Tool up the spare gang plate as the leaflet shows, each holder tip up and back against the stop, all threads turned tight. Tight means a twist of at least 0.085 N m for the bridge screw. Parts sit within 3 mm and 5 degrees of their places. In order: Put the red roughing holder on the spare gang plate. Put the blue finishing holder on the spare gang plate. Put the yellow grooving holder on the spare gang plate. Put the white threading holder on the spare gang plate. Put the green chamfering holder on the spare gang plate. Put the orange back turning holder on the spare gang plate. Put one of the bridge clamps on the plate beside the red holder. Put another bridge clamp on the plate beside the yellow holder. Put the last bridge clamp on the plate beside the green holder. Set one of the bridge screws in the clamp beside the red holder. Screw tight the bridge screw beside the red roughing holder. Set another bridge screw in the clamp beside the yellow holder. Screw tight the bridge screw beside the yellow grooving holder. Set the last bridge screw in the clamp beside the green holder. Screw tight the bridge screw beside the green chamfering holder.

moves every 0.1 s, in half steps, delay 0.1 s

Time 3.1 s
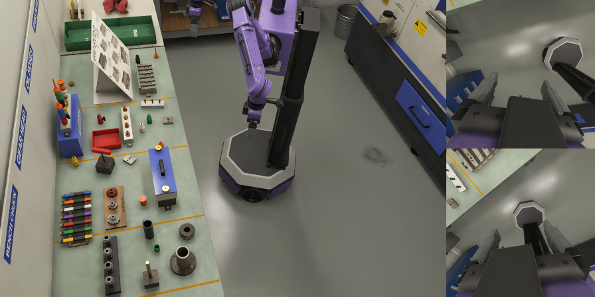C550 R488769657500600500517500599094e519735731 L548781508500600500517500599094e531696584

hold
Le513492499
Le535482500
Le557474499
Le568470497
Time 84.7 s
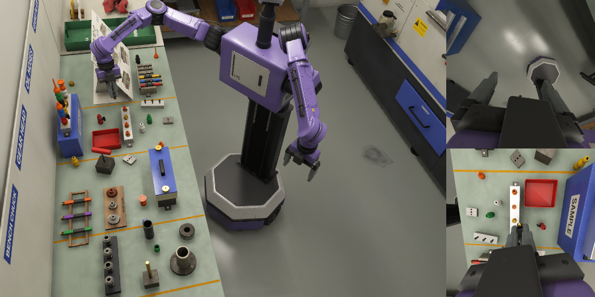C550 R403794569511597476408500460011e446741651 L586781459500600500426500567094e576692535

R501500497 B448502444
B456502453
B465501463
R498502492 L499504494 B476500474
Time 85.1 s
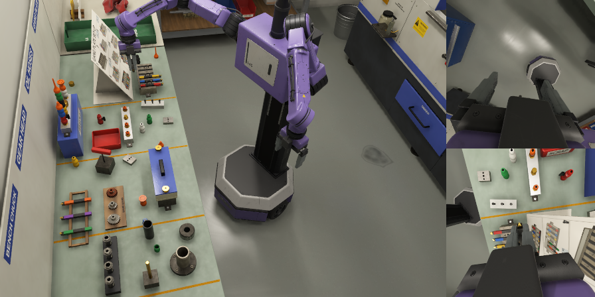C550 R417793613506596474403500476011e472741687 L579781475500600500438500578094e581692551

B487500486
R497502490 L500504493
hold
hold
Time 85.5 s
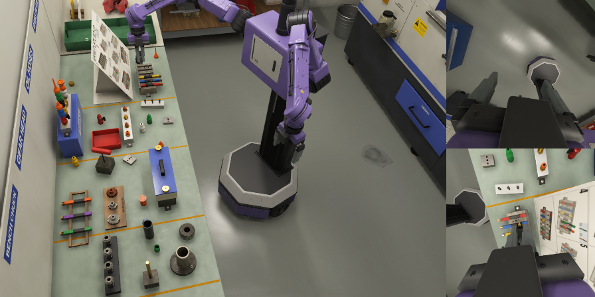C550 R423794625505597474402500480011e481740696 L578781479500600500442500581094e584692555

hold
R504496502
hold
hold
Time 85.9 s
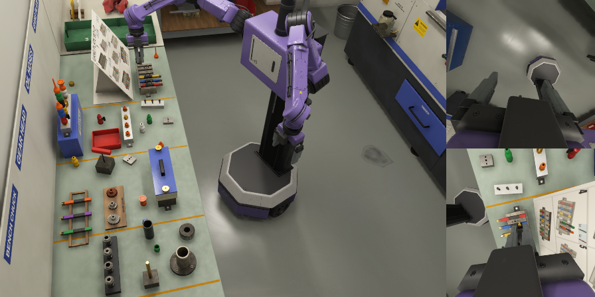C550 R422794624505597475402500480011e481740696 L578781479500600500442500581094e584692555

hold
hold
hold
hold
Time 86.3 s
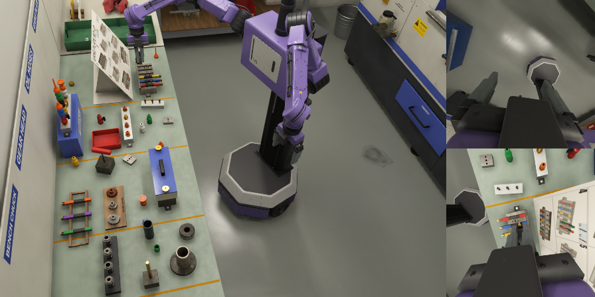C550 R422794624505597475402500480011e481740696 L577781478500600500442500581094e584692555

R509500520500472500500
R517502541500442500500
R525508562500410500500
R527514574500390500500
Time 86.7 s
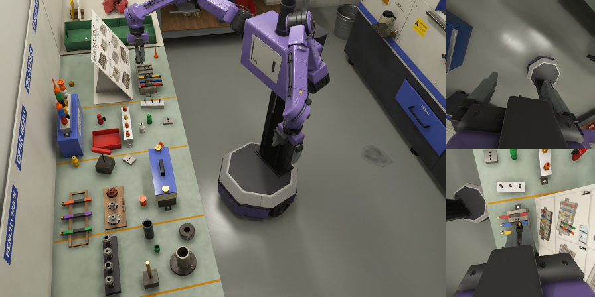C550 R424794627508597475405500469011e481741697 L578781478500600500442500581094e584692555

R527524574500380500500
R524534569500374500500
R522546561502372499500
R517554553502372499500e491522493
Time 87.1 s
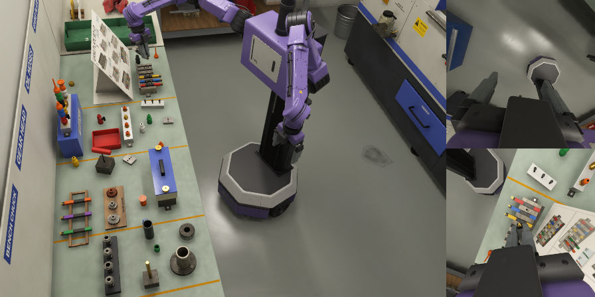C550 R428797638520597484441499420011e482744699 L578781479500600500442500581094e584692555

R514566543502378499500
R509576534500390500500
R507578524500422500500
R504572514
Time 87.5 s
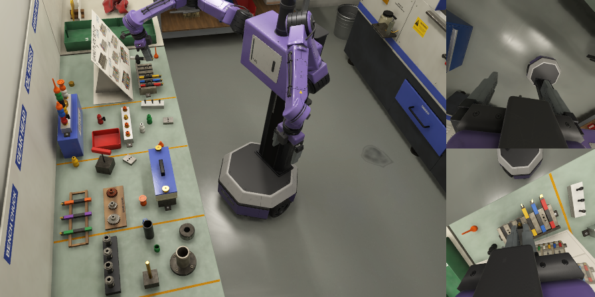C550 R430807646526597501504500400011e481747698 L578781478500600500442500581094e584692555

R501550506
hold
hold
hold
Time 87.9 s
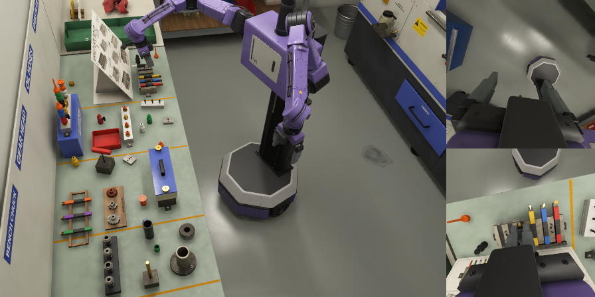C550 R430817648526596506523500403011e480750697 L577781478500600500442500581094e584692555

hold
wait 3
R519512505
R537526508
R546544510498500501500
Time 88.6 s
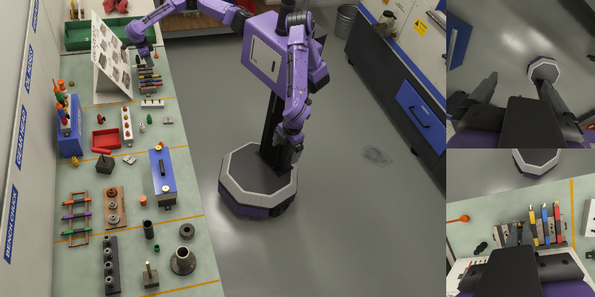C550 R431817648525597506523500403011e480750698 L577781478500600500442500581094e584692555

R541552511
R527550507
R514542504
R504530500
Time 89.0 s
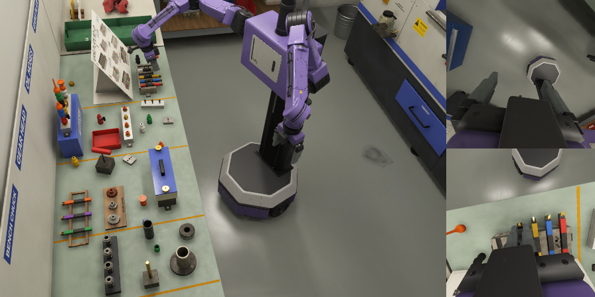C550 R437825649525597506523500403011e483753702 L578781479500600500442500581094e584692555

R500522500500500500500
R497514499
R495506499
hold
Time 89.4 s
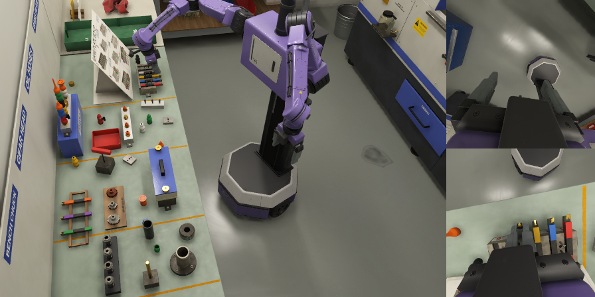C550 R438829649525597506523500403011e482753702 L577781478500600500442500581094e584692555

hold
hold
R500500500500500500510
hold
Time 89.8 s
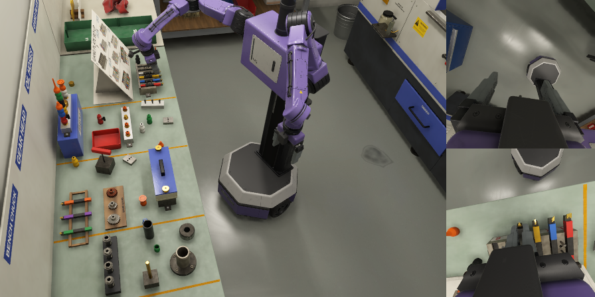C550 R437830649525597506523500403011e482753701 L578781479500600500442500581094e584692555

hold
R500500500
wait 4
R500468500
R500436500
R499400498500504500500
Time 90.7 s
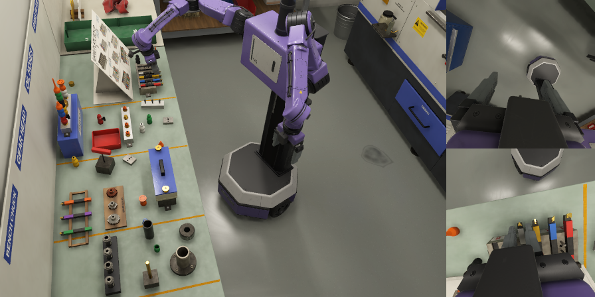C550 R437829649525597506523500403021e482753702 L578781478500600500442500581094e584692555

R496384498499514503500
R490386492500546507500
R485400486500582512500e518492522
R477416481502610515500
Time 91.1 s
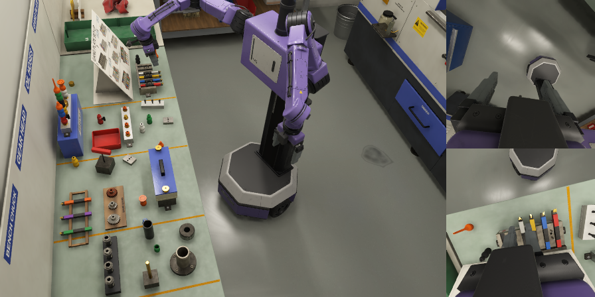C550 R436812649524597503515499401021e484750704 L578781478500600500442500581094e584692555

R470430480506624518500
R464440477507628517500
R459450473511630515500
R452462470513632514500
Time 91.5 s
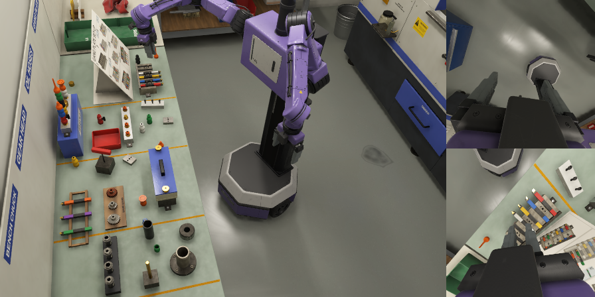C550 R432800646513599493454500411021e486749707 L578781479500600500442500581094e584692555

R447470469516630512500
R445480470517620509500e472466449
R451488471516606507500e472468444
R465494479510572506500e480476458
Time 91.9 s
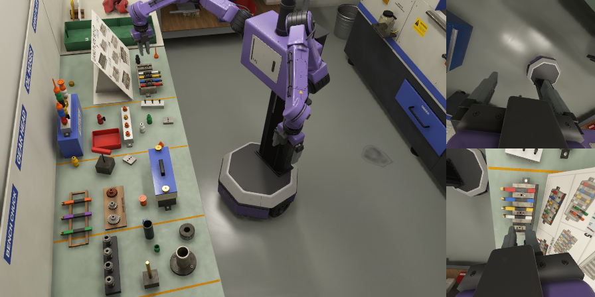C550 R424795641502600496407501462021e484743701 L578781479500600500442500581094e584692555

R481498488506540503500
R494498497501516502500
hold
hold
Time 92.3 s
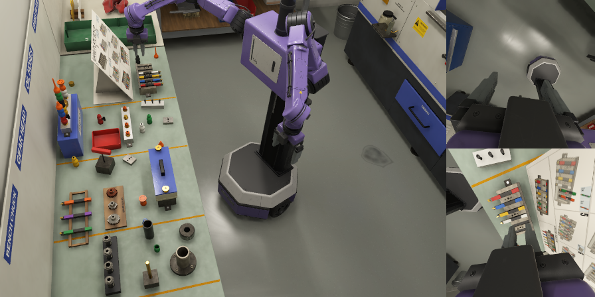C550 R420794638500600500400500493021e481740696 L577781478500600500442500581094e584692555

hold
B502500502
B509500510
B518500522
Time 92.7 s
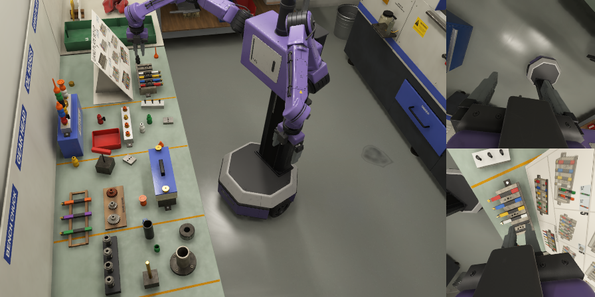C550 R420794638500600500400500494021e481740696 L578781478500600500442500581094e583692555

R496502493 B528501535
L496504493 B537502546
R496502489 B546502555
L501504495 B553503561
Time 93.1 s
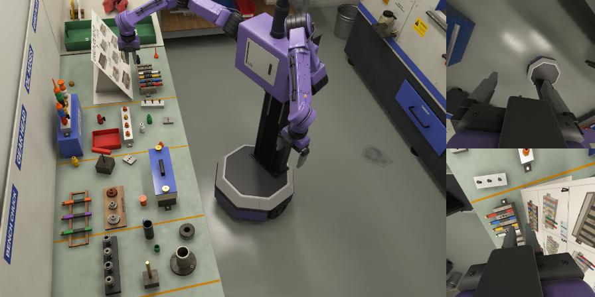C550 R410794616500600499401499485021e466740679 L582781472500600500435500576094e581692548

L502502496 B558504569
B562504575
R502500496 B566505577
R502500496 B568505579
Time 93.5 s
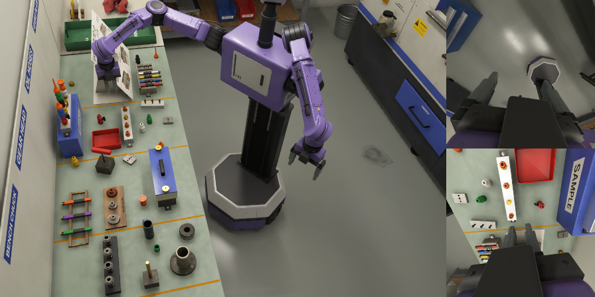C550 R397794564500600499406500465021e439740637 L594781457500600500421500561094e578692531

B569505581
B567505578
B565505576
B560505570
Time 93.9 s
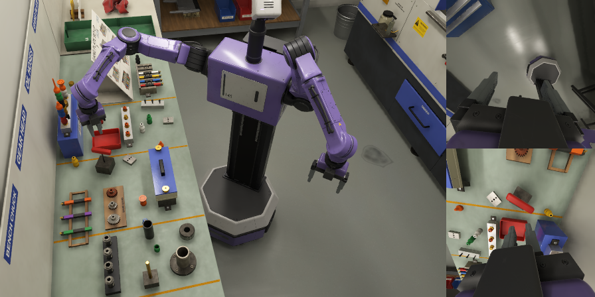C550 R394794500500600500417500444021e418740581 L611781442500600500409500541094e578692511

B555504563
B548503555
B541503546
B533502537
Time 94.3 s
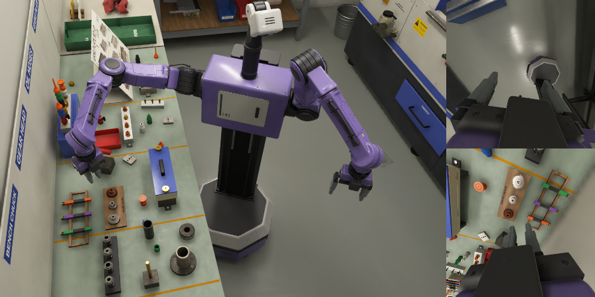C550 R404794448500600500429500429021e412740532 L628782433500600500403500523094e582692494

R500496507 B523501526
L499498505 B513501514
R497496511 L496496505
hold
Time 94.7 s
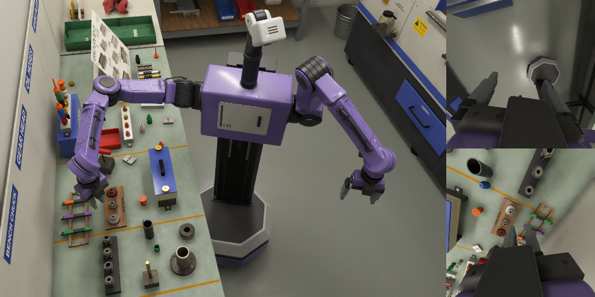C550 R411794426500600500436500424021e412740511 L636782429500600500401500515094e585692487

hold
R500500500
hold
hold
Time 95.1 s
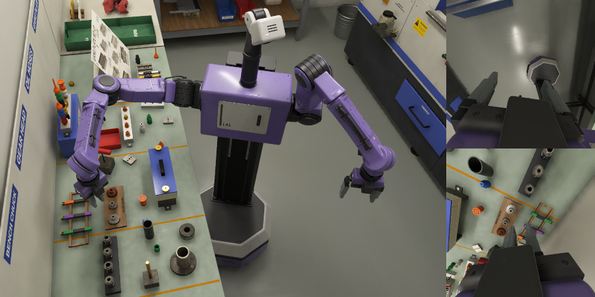C550 R411794427500600499436500424021e411740511 L635781431500600500401500514094e584692487

hold
hold
hold
hold
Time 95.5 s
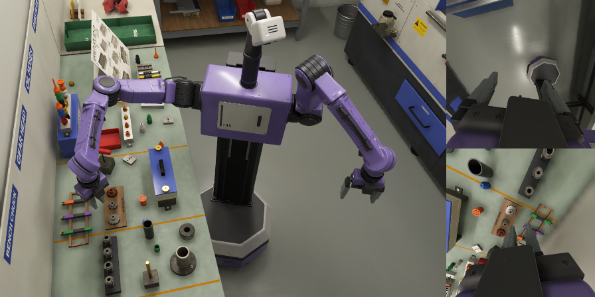C550 R411794427500600500436500423021e412740511 L636781430500600500401500514094e584692487

hold
R478500490496532498505 B500500500
R457502481494566494500
R433504472490602494500
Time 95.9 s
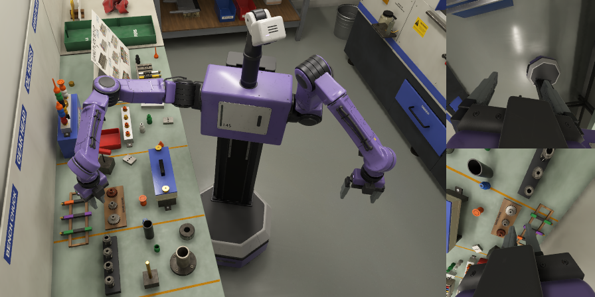C550 R411794426500600499434500425023e412740511 L636781430500600500401500514094e584692487

R423512467487622494500
R420518466485634495500e505500488
R423526467483638498500e504502486
R430536471482640501500e503502489
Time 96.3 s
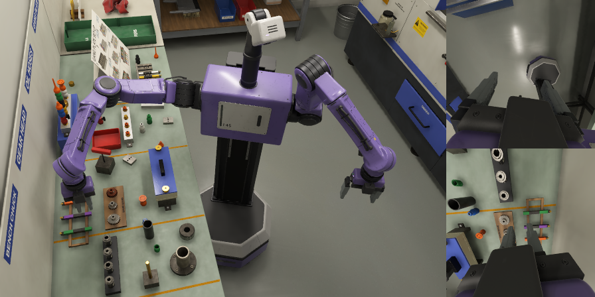C550 R399795421501600493403500476026e413739508 L636781430500600500401500514094e584692487

R436544475484642505500e506500483
R445554481483642507500e507498477
R451564484485642511500e513496471
R462574490487638514500e520496458
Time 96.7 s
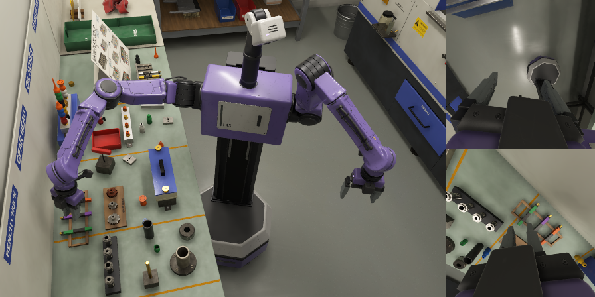C550 R389802417491599487414499551026e414739505 L636781430500600500401500514094e584692487

R469582495490630515500e525500448
R480584498493594511500
R488582500
R496558500
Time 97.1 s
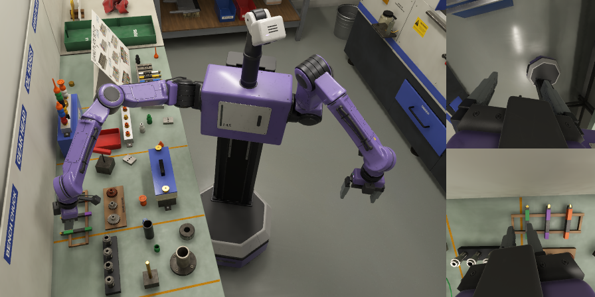C550 R383814416477597493468499595026e417739498 L636781430500600500401500514094e584692487

R498534501
hold
hold
R503500501500500500500
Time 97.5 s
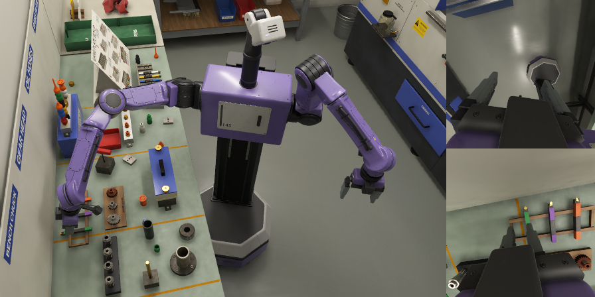C550 R382822416475597494477500597026e418741496 L635781430500600500401500514094e584692487

hold
hold
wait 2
R500498500
hold
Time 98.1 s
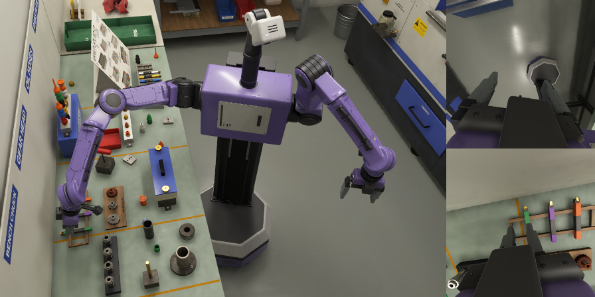C550 R383822416475597494477500597026e418741496 L636781430500600500401500514094e585692487

hold
R484514505
R469530511
R456552516500502500500
R455564517
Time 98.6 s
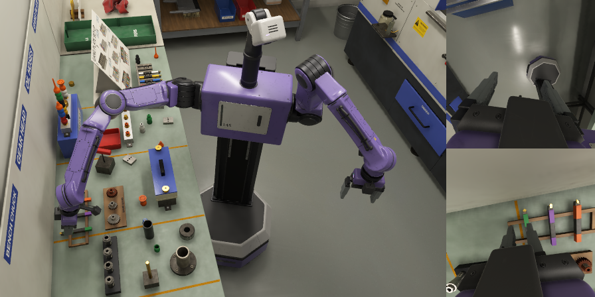C550 R380824417475597494477500597026e418742495 L636781430500600500401500514094e585692487

R466564513
R481554507
R492534502
R498518501
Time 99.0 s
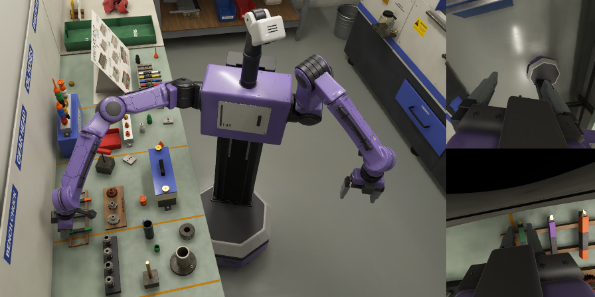C550 R375834419475597495478500598026e418747494 L635781430500600500401500514094e585692487

hold
hold
R500500500
hold
R500498500500500500474
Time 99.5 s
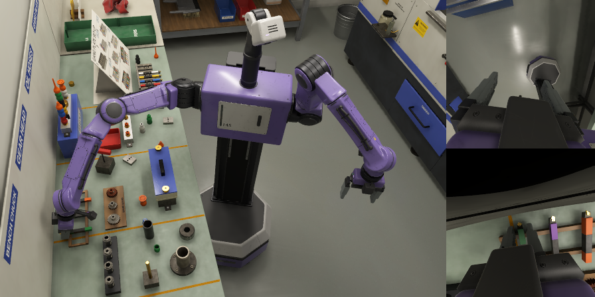C550 R375835419475597494478500598026e418748493 L636781430500600500401500514094e585692487

hold
hold
hold
hold
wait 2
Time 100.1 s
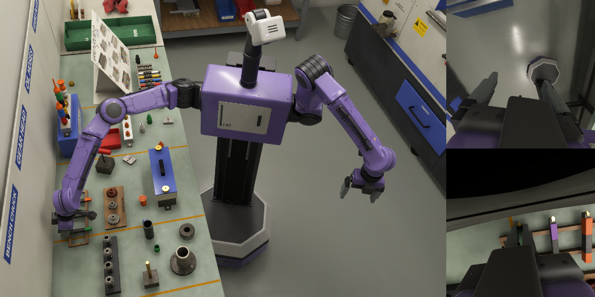C550 R375835419475597494478500598011e418748493 L636781430500600500401500514094e585692487

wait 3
R503468501e494490513
R503436501e492476521
R502400499500496500500e489464529
R503380501500486500500
R508374498500454500500
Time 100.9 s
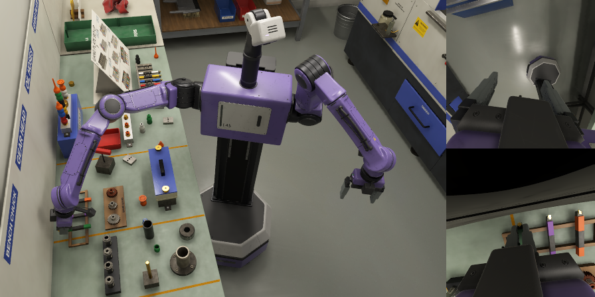C550 R375828419475597494478500597011e417745496 L635781430500600500401500514094e585692487

R515378494500420500500
R529390490502392499500
R543402486500378500500e478496554
R561416485500372500500e482504545
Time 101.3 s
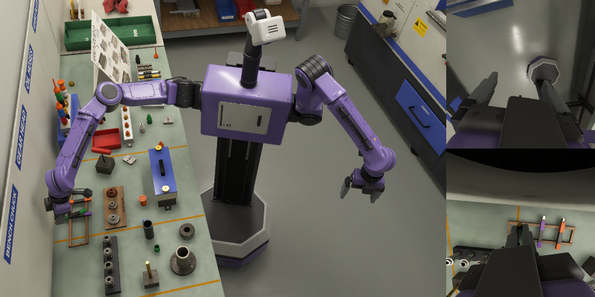C550 R377809418478597486446500584011e414740504 L636781430500600500401500514094e585692487

R576430483500372500500e487508529
R593446480500372500500
R606460480500372500500
R620474479500372500500
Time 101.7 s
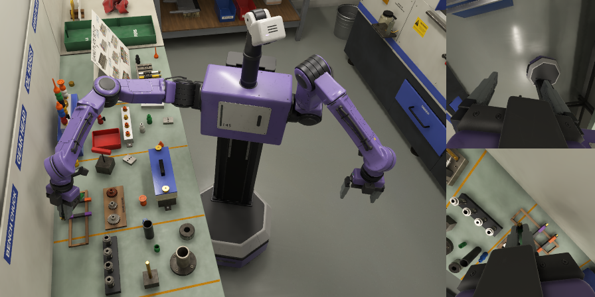C550 R388797415492597475404500529011e412740510 L635781430500600500401500514094e584692487

R630486480500372500500
R626494482500382500500
R611498484499398498500e511500468
R577498490499430498500e508504474
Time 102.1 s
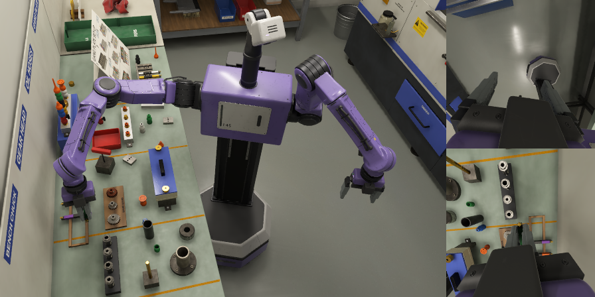C550 R407793412510597476408500461011e412740508 L636781430500600500401500514094e584692487

hold
R516498500500484500500
hold
hold
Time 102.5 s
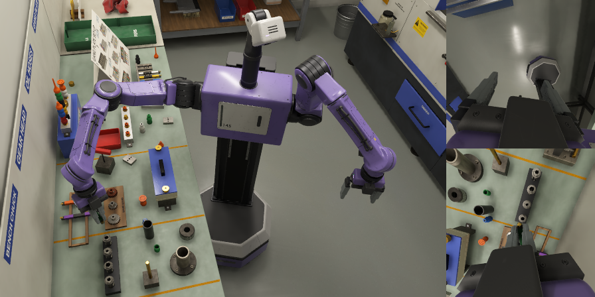C550 R417793410517596480424500435011e413740505 L636781430500600500401500514094e584692488

hold
B498500498
B491500491
B482500481
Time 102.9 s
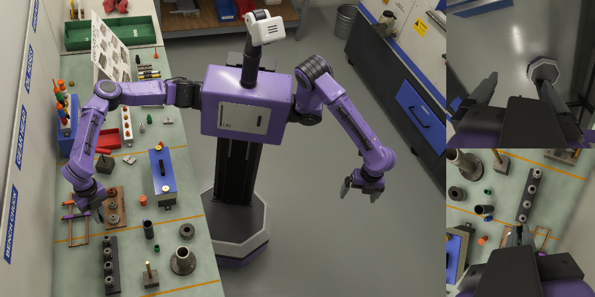C550 R417793411517597480424500435011e414740506 L635781430500600500401500514094e584692488

B472501470
R497494511 L499494510 B462501461
L498496508 B453502453
R500496507 L500498504 B447502445
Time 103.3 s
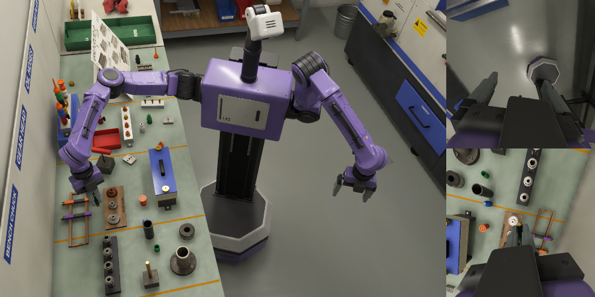C550 R408794432515597479419500442011e413740527 L628781433500600500403500522094e582692495

L501500502 B441503438
B436504433
B432504429
R501496506 L500498504 B430505427
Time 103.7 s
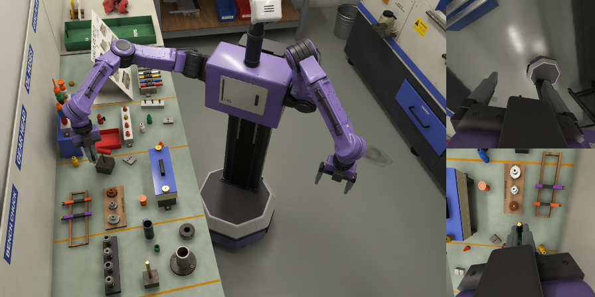C550 R396794481511597477410500457011e418740574 L613781444500600500408500539094e579692513

B429505426
B430505427
B432505431
B436504434
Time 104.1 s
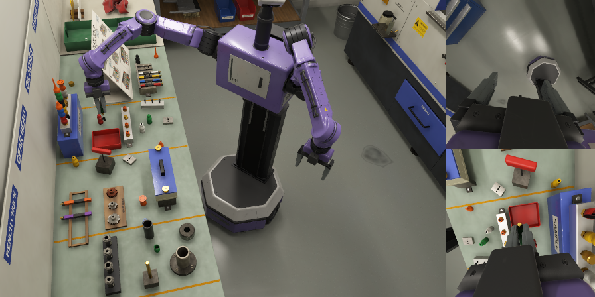C550 R395794545506596474403500478011e436740630 L597781460500600500419500558094e579692534

R502498496 L502502496 B440504439
B447503445
B454503452
R499500494 L501502495 B462502462
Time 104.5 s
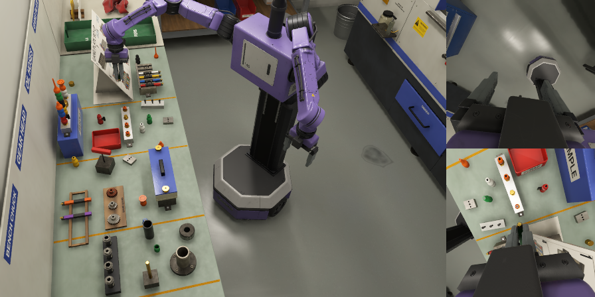C550 R404793597501596474400500496011e461740673 L588781477500600500431500573094e584692553

R498502492 B471501471
B481501482
B491501490
R498502492502500499500 L500504496
